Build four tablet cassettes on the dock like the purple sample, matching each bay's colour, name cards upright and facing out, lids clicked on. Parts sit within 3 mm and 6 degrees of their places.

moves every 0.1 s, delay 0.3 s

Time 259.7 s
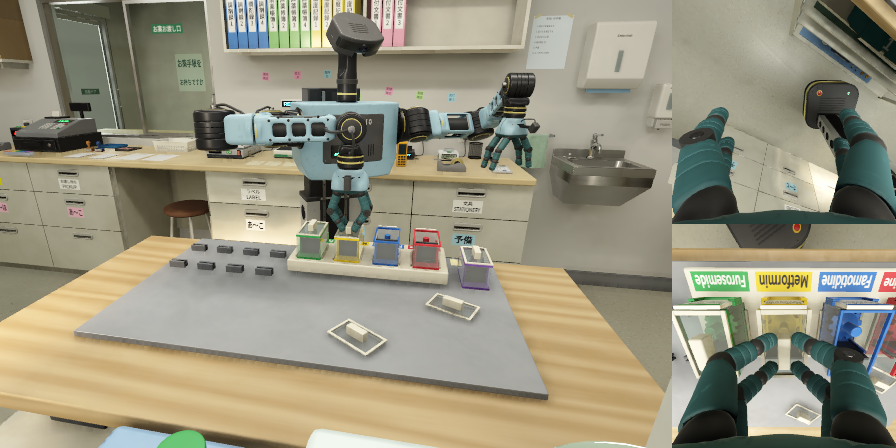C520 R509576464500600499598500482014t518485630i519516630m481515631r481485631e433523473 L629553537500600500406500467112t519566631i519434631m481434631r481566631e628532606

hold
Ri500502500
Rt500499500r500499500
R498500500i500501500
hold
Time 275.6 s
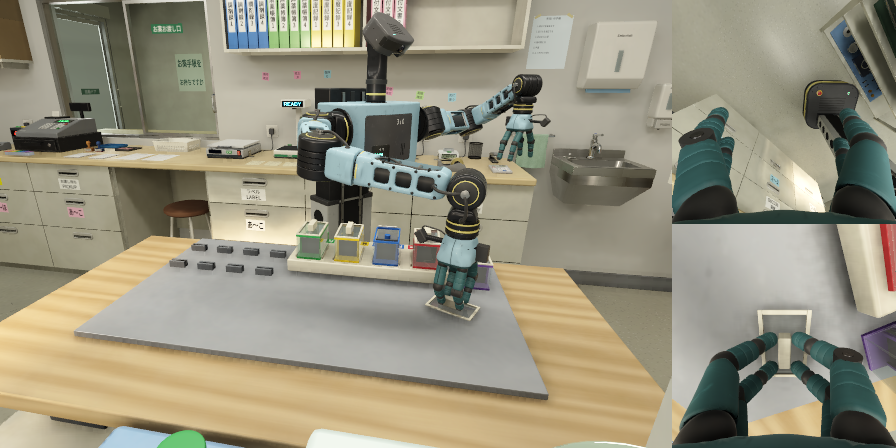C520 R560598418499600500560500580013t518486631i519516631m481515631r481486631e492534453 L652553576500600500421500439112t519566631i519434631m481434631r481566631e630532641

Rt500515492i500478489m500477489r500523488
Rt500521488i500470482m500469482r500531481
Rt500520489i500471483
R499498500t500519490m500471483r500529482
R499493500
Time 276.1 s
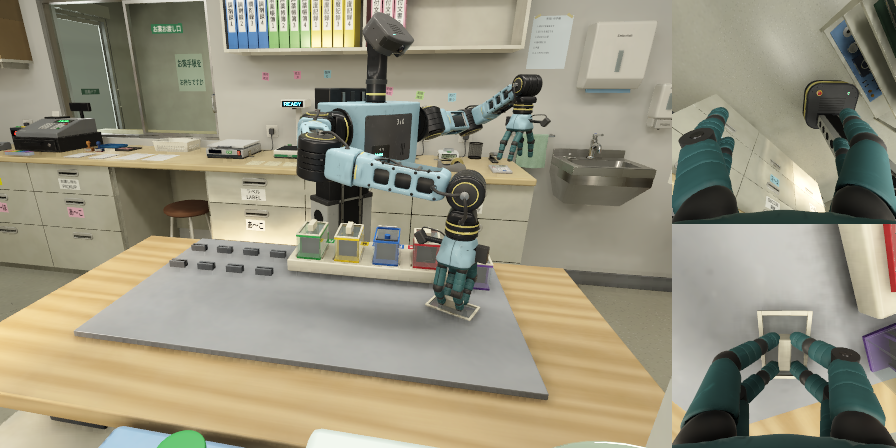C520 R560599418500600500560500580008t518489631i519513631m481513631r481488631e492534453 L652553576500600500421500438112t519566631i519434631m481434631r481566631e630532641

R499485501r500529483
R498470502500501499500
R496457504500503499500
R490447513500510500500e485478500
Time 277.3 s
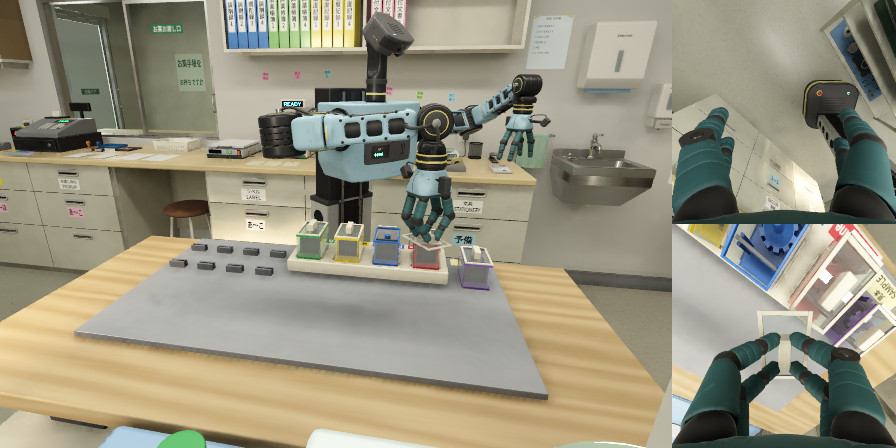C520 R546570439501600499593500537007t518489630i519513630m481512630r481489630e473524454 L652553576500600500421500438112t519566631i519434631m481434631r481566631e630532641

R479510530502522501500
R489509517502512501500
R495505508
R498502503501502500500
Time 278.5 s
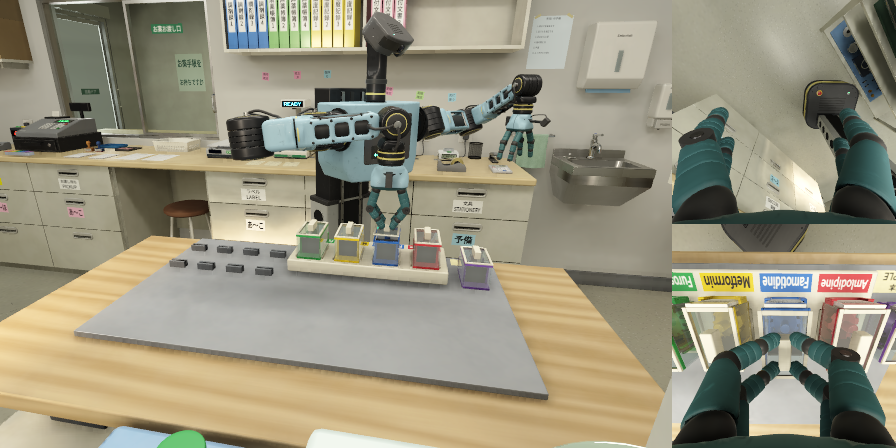C520 R531573460500600500598501483007t518489630i519513630m481512630r481489630e455526460 L652553576500600500421500439112t519566631i519434631m481434631r481566631e630532641

R499508500
R499509501
R499511501t500518491
R499513500
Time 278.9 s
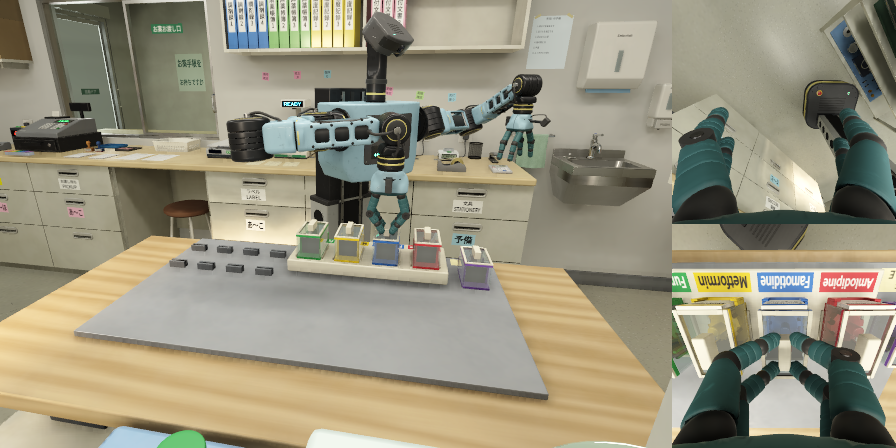C520 R531576460500600500598500482007t518489630i519513630m481512630r481489630e455527460 L652553576500600500421500439112t519566631i519434631m481434631r481566631e630532641

R499513500
hold
hold
hold
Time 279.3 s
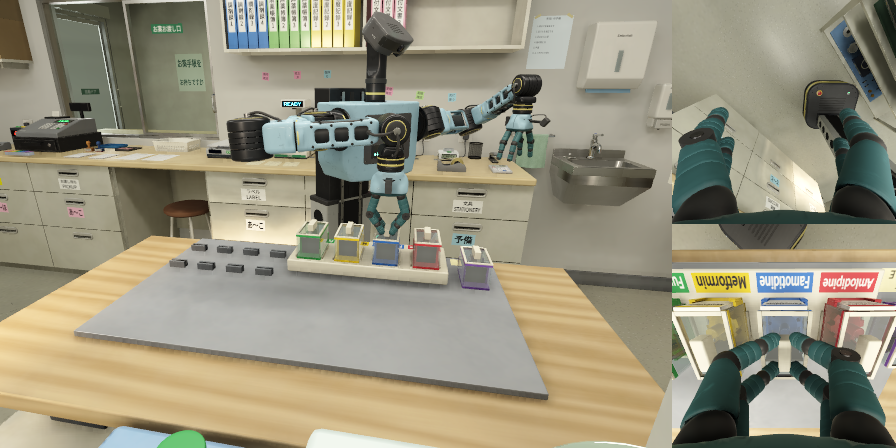C520 R531576460500600500598500482007t518489630i519513630m481512630r481489630e455527460 L652553577500600500421500439112t519566631i519434631m481434631r481566631e630532641

hold
R499508500t500510496i500485494m500485493r500516493
R499503500t500501500i500501500m500501500r500501500
R499500500t500498500i500502500m500502500r500498500
R499498500t500496500i500504500m500504500r500496500
Rt500496500r500496500
hold
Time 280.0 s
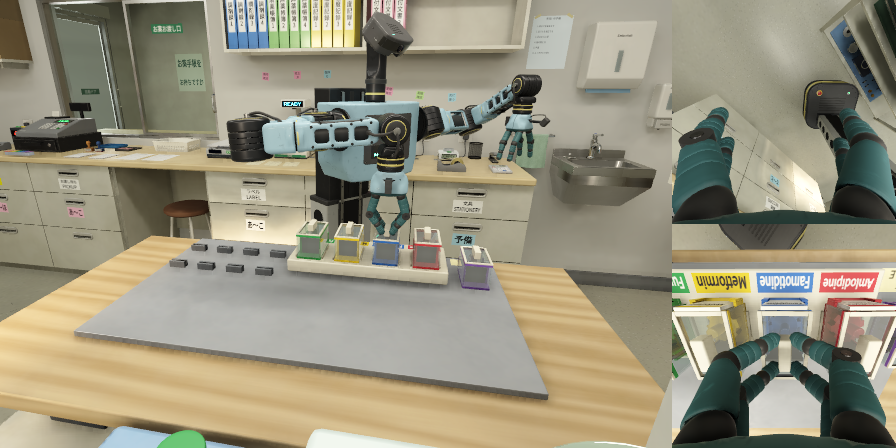C520 R531576460500600500598500482009t518489630i519514630m481513630r481488630e455527460 L652553577500600500421500439112t519566631i519434631m481434631r481566631e630532641

R499498501t500497500i500500501r500497500
Rt500497500i500500501m500501500
Ri500501500m500502500r500498500
R499499500i500501500r500498500
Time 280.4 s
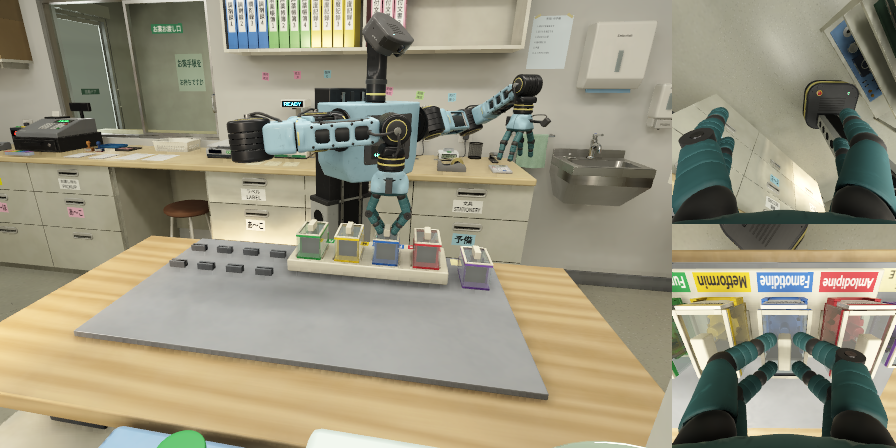C520 R531576460499600500598501482016t518485630i519517630m481517630r481484631e455527460 L652553576500600500421500438112t519566631i519434631m481434631r481566631e630532641

R499495500t500499501m500501501
R499488501t500493501i500507501m500507501r500493501e501494500
R499475501t500485501i500515501m500514501r500485501e501489500
R499464501i500514500r500486500
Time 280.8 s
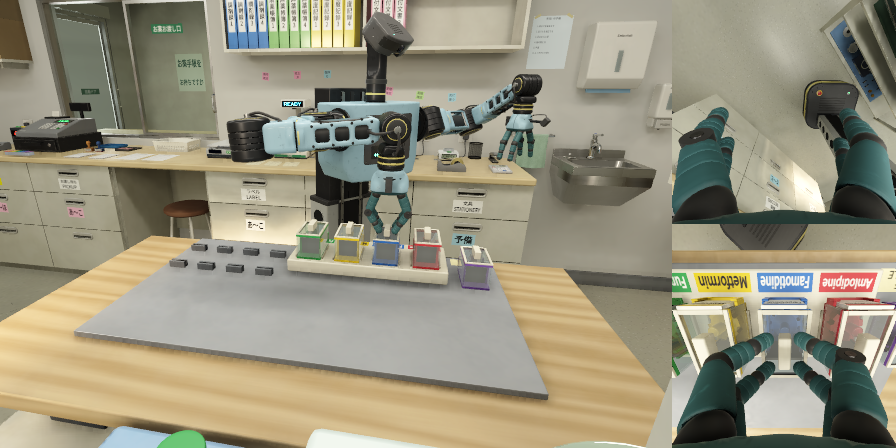C520 R531575460500600500598501482020t518482630i519518631m481519630r481482631e455527460 L652553576500600500421500438112t519566631i519434631m481434631r481566631e630532641

R499456501m500510500
R499456501
R499464500i500502500
R499475500
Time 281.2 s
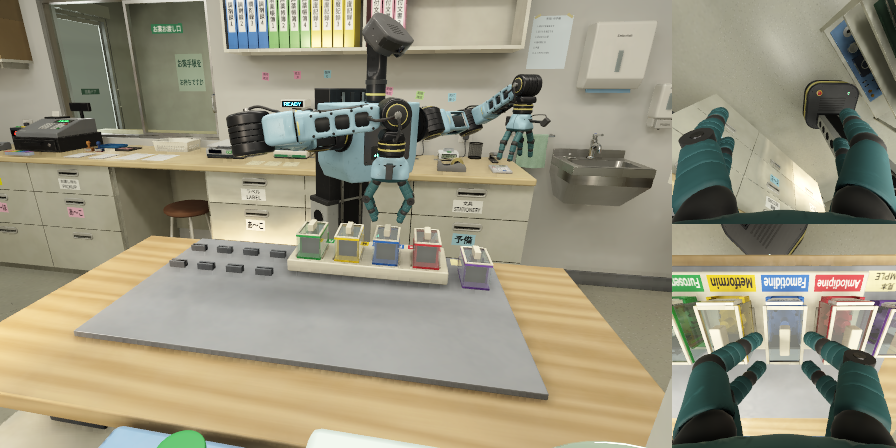C520 R531566460500600500598500482045t518469631i519530631m481530631r481470631e455524460 L652553576500600500421500438112t519566631i519434631m481434631r481566631e630532641

R499486500
hold
hold
hold
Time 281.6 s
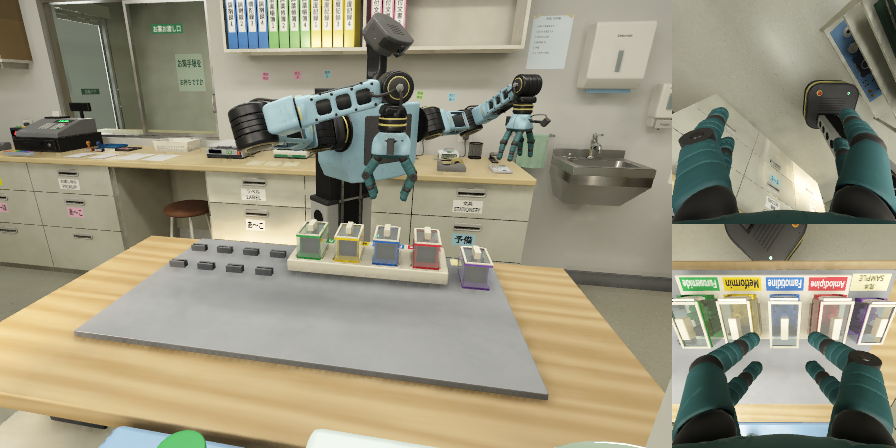C520 R531555460500600500598500482050t518467631i519533631m481533631r481467631e457520460 L652553576500600500421500439112t519566631i519434631m481434631r481566631e630532641

hold
hold
hold
hold
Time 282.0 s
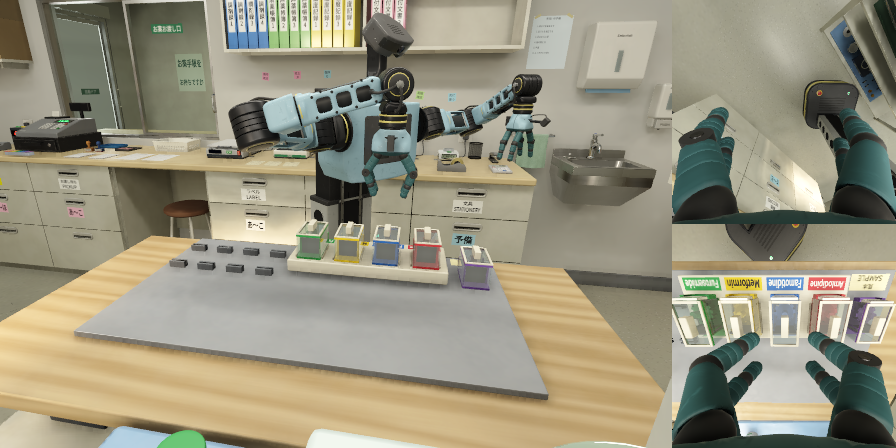C520 R531554460500600500598501482050t518467631i519533631m481533631r481467631e458520460 L652553576500600500421500439112t519566631i519434631m481434631r481566631e630532641

hold
hold
hold
hold
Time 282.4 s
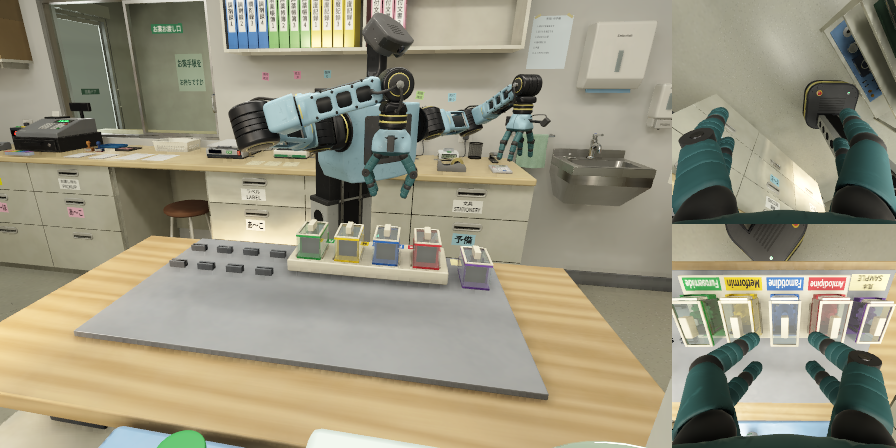C520 R531554460500600500598501482050t518467631i519533631m481533631r481467631e458520460 L652553576500600500421500438112t519566631i519434631m481434631r481566631e630532641

done
